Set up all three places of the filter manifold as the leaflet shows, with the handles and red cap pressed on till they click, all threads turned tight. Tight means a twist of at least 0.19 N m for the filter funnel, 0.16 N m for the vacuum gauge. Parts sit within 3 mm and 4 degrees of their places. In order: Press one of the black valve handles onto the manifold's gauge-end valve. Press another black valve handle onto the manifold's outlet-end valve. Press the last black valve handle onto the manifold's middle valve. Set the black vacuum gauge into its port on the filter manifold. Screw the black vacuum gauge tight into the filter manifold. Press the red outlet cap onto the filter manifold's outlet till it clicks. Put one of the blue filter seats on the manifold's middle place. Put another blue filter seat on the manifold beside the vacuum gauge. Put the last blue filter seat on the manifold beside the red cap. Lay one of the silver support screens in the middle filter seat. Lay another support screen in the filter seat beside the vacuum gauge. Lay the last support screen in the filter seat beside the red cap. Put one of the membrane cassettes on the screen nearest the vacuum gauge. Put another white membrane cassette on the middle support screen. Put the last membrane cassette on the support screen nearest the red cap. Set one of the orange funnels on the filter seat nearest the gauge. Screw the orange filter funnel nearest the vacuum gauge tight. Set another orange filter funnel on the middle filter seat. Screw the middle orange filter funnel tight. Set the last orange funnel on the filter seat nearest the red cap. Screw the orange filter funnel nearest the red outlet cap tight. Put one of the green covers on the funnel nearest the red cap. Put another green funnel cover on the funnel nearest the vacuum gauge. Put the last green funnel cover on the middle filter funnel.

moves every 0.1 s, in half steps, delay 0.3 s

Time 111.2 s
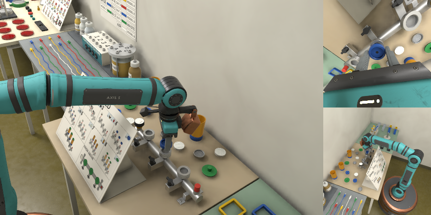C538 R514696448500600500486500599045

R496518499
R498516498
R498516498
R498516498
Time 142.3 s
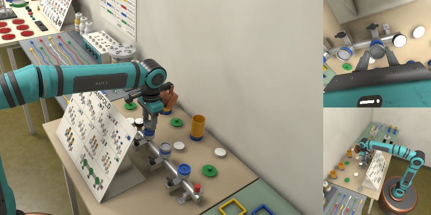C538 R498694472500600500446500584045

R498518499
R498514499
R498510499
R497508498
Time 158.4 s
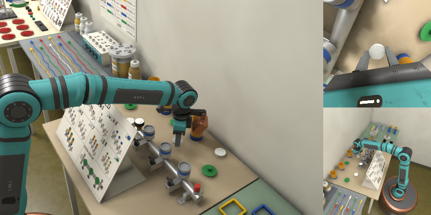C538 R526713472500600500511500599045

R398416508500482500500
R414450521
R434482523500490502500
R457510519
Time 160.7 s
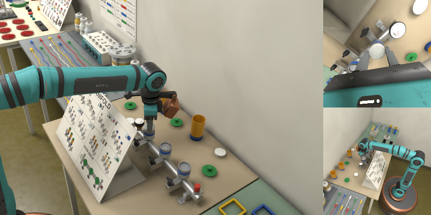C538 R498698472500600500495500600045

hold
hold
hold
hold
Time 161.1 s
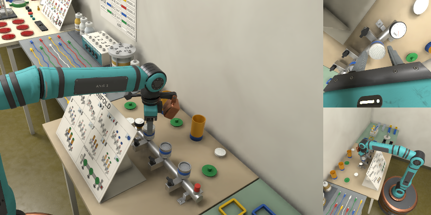C538 R498698472499600500495500600058

R496486498
R496474500
R489456511500500502500
R482446529500500506500
R465452558499498516500
R449466585499494526504
R438488607496476534500
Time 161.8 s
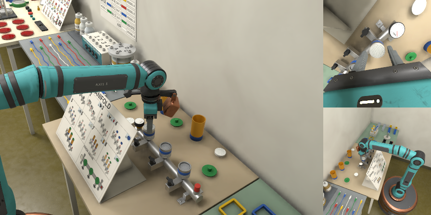C538 R497695472499600500495500600058

R432504618494458538500
R430530620493440535500
R432554616493434527500
R439584600495442517500
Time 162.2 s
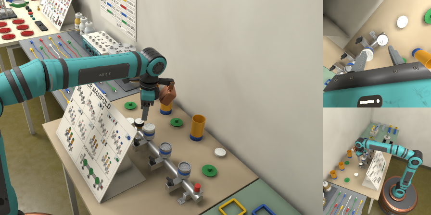C538 R490689485487599498490501600062

R452606578499456508500
R467614551500472504500
R479606530
R487580513500494500500
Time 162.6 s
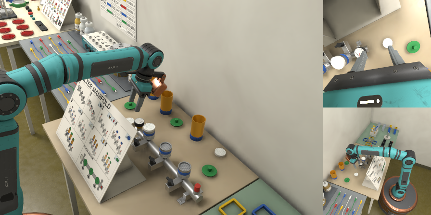C538 R480697505473595486457501590062

R492552505501498498500
R497528501
hold
R498502499
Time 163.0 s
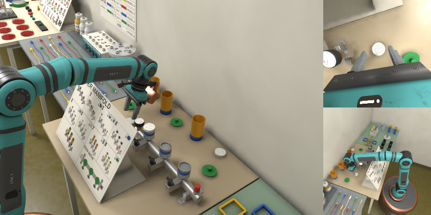C538 R475716512474595483446500584062

hold
hold
hold
hold
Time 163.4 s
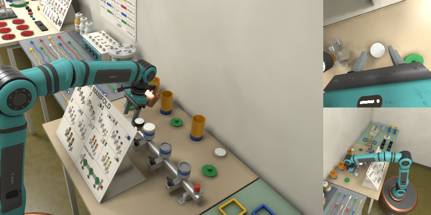C538 R475719512474595483446500584062

R498508499
R498518499
R498526499
R500526500
R498518499
R498510499
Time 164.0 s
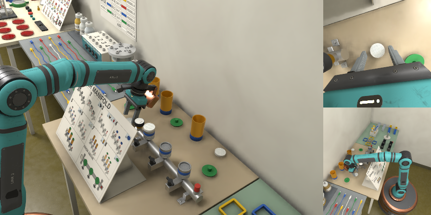C538 R475720512474595483446500584062

hold
R498500499
R498498499500500500481
hold
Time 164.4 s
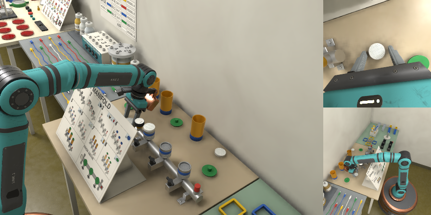C538 R475724512474595483446500584062

hold
hold
hold
R498498499500500500497
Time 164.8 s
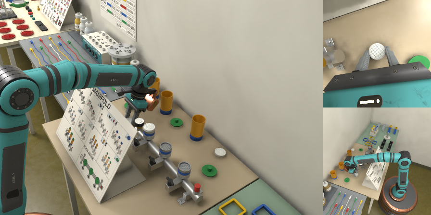C538 R475724512474595483446500584045

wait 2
R498484496
R498466496
R500434493
R506404487
R518378469
R530366446
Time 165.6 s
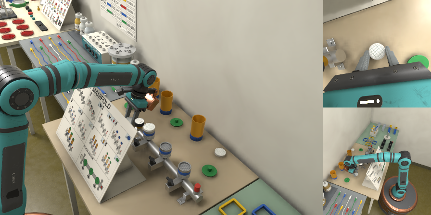C538 R475721512474595483446500584045

R547374416
R560392393
R572422375
R576444364
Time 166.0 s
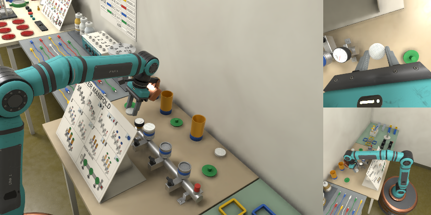C538 R479702506474595483446500584045

R581466357
R583478353
R584486352
R583492353
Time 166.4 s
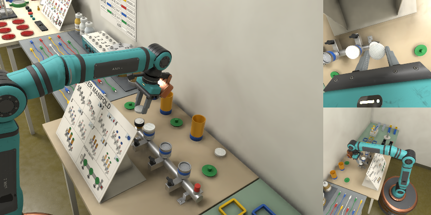C538 R491689485474595484446500584045

R577504366
R566516386
R544528421
R523530453
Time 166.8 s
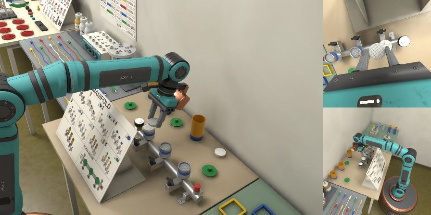C538 R504686464474595484446500584045

R509522479
hold
R500502496
hold
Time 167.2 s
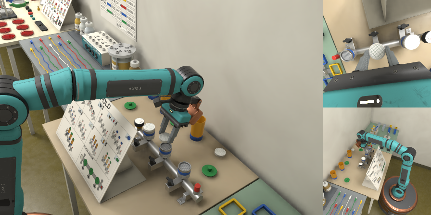C538 R513691448474595483446500584045

hold
hold
hold
R498506499
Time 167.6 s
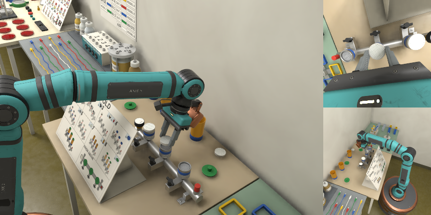C538 R514692448474595483446500584045

R497512501
R497520501
R497522501
R498520499
R498516499
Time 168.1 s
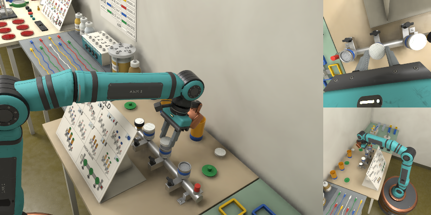C538 R514694448474595483446500584045

R497510498
R497506498
hold
R498500499500500500513
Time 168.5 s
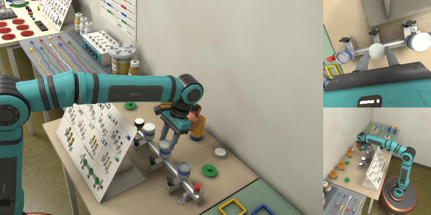C538 R514697448474595483446500584045

hold
hold
hold
hold
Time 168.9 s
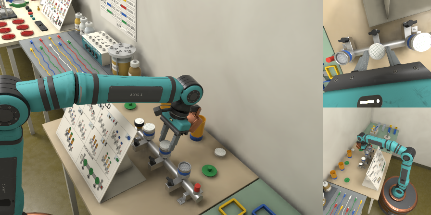C538 R513698448474595483446500584057

hold
R498484499
R501468503501496498500
R512444518501474498500
R530426534500448500500
R558424546500414500500
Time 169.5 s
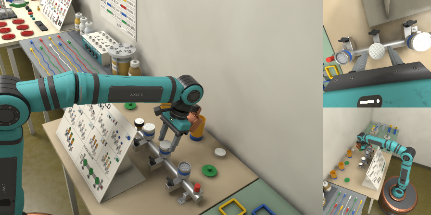C538 R514697448474595483446500584058

R583434547500390500504
R605458529500376500500
R620484506500370500500
R629522483500368500500
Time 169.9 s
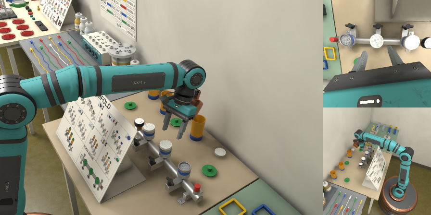C538 R522685455484595474416500554062

R633554470500368500500
R628580476500368500500
R619596495498368498500
R609602525499368497500
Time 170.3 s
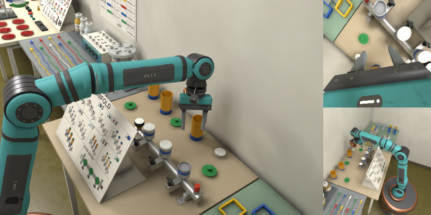C538 R541685455503595470401500490062

R597602550499372497500
R581600563501392499500
R561594564502418499500
R538576548502450499500
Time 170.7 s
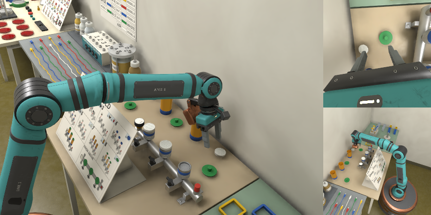C538 R561701455523595480436499423062

R519554531501472497500
R508528514
R501510506
hold
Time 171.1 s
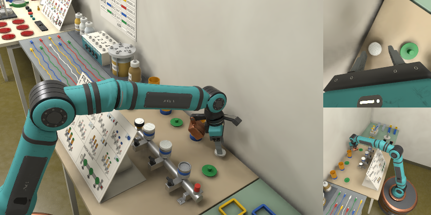C538 R571716465529595492476499403062

hold
hold
hold
hold
R498506498
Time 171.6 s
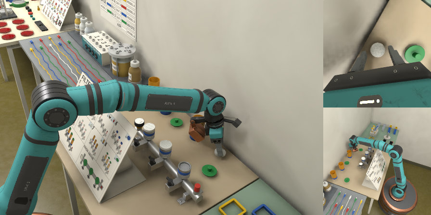C538 R572719467531595493480500402062

R498516498
R500524498
R500524498
R498518498
R498510498
hold
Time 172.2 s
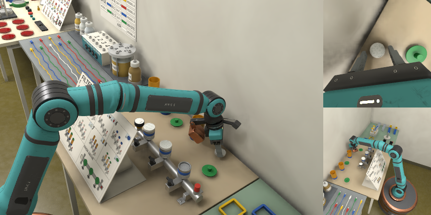C538 R572722467530595493480500402062

hold
R498498498500500500481
hold
hold
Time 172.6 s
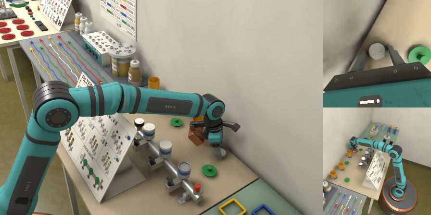C538 R572724467531595493479500402062

hold
hold
R498496498500500500497
hold
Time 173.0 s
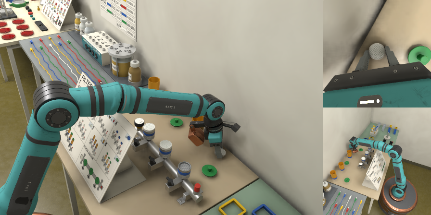C538 R572724467530595493479500402045

hold
R498484498
R494470493500504500500
R477448478500520500500
R456434456500540500500
R432420432502570500500
R415416416502596499500
R408414409500614500500
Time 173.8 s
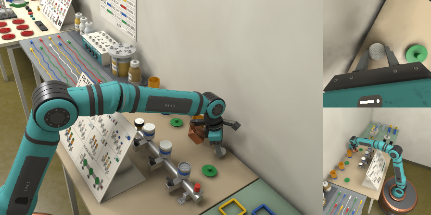C538 R570719465530595491474500404045

R407418407498624501500
R409420410499628501500
R409420409499630502500
R407424405497628501500
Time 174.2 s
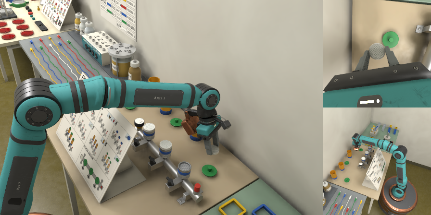C538 R559707453523595480433501425045

R404432406498622501500
R412452413498604500500
R426476428500580500500
R449502451500550502500
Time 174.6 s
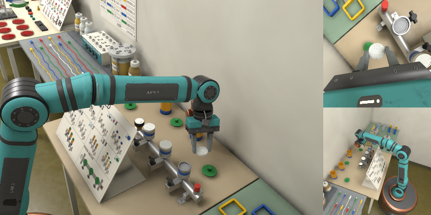C538 R542693436500595470400500500045

R470518471501526502500
R485518487
R493508495498504501500
R496500497
